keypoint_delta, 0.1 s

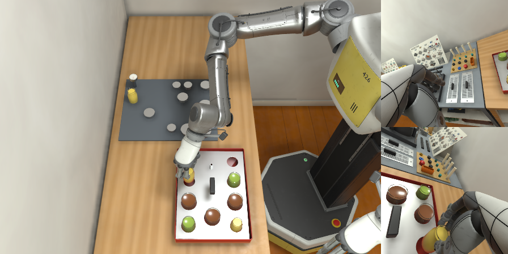R -8 1140 568, 0 100 1, -56 1 -83, 26, tips 15 28 134, 26 70 136, 7 71 135, -11 47 60. L 377 907 244, 0 100 0, 85 0 52, 104, tips 9 10 133, 25 -112 135, 6 -113 135, -11 -113 131. Base. Camera 1268, 0 83 55, 100 0 0

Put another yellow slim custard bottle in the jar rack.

R500507502493500485509499509t500521494i498488496m500493497r500499500 L500500501
